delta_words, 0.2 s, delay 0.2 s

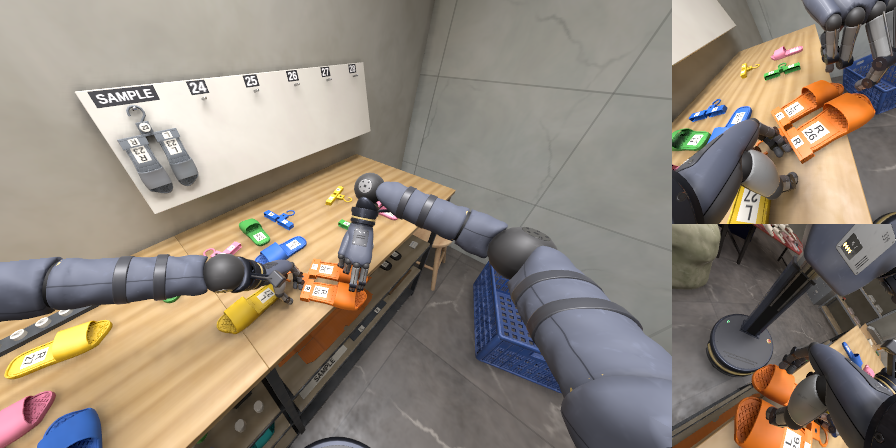R 56 471 359, -9 100 2, -20 0 -98, 59, tips 15 10 125, 24 83 126, 6 83 125, -10 40 62, -22 39 58. L -114 526 343, 26 96 -9, -32 0 -95, 30, tips 15 -24 125, 23 -69 126, 6 -70 125, -10 -40 66, -21 -39 60. Base. Head -6 40. Camera 543, 0 64 77, 100 0 0

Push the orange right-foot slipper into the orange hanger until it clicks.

R right 52 down 40 away 7 tipleft 1 close 1t500500500i500500500m500500500r500500502l501500502 L down 1 tipaway 0 open 1t500500500i501500500m501499501r500500500l500500500 B500500500
